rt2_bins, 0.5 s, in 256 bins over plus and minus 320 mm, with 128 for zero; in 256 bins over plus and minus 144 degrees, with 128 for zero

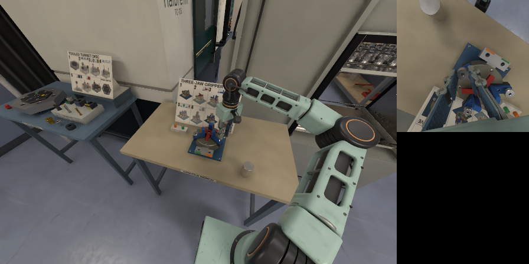R 469 170 163, 0 -1 -100, -71 71 -1, 26. Base. Head 17 47. Camera -4 160 660, 66 20 -73, 30 -95 0

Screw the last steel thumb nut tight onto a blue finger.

0 126 133 124 128 128 133 255 128 128 128 128 128
